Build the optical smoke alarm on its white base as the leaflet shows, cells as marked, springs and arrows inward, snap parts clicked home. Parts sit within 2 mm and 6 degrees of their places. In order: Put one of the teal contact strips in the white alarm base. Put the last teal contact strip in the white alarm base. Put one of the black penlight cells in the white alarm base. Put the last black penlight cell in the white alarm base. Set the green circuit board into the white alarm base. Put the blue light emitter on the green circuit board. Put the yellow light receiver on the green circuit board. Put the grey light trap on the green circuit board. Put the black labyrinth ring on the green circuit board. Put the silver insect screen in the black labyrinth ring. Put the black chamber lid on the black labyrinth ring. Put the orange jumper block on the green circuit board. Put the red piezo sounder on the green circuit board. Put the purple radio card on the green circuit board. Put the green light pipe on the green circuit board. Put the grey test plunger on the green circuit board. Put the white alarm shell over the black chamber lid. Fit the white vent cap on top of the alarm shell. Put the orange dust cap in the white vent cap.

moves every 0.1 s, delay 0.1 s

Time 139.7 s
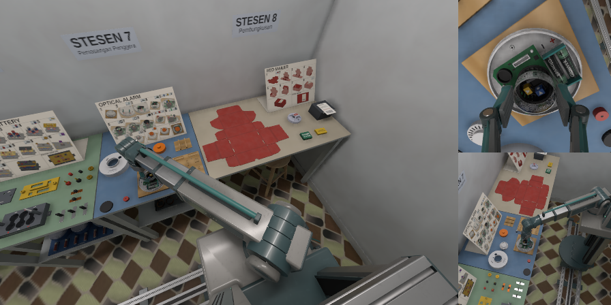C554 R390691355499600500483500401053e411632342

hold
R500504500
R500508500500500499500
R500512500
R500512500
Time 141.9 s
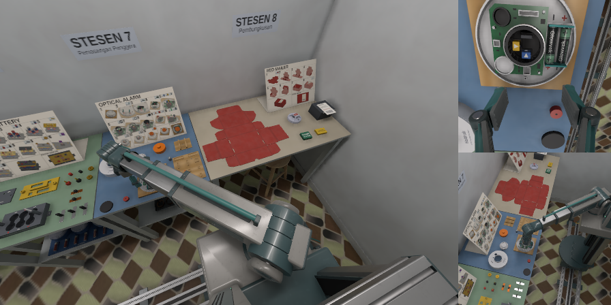C554 R376687344500600500558500419068e398629333

R466502474499443500500
R466502474499443500500
R466502474499443500500
R466502474500443500500
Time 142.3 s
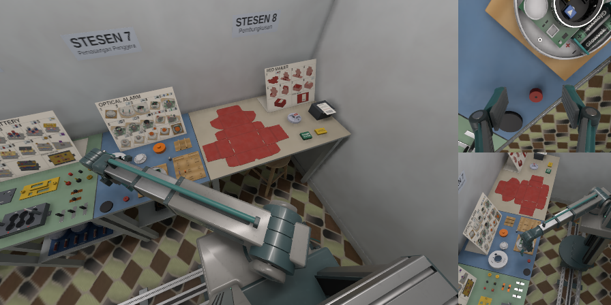C554 R366688336500600500594500465068e390629328

R466502474500443500500
R466502474500443500500
R466502474500443500500
R466504474500443500500
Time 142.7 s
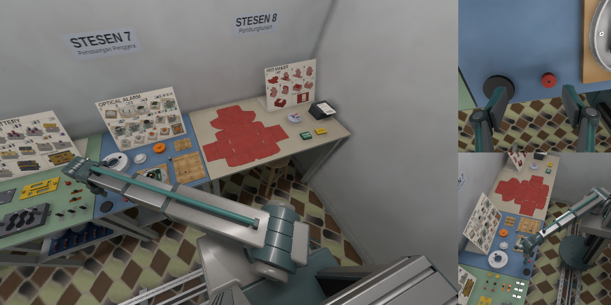C554 R353688326500600500592499539068e376630318

R466507474499444500500
R471513478499452500500
R479521485499466500500
R489523491500480501500
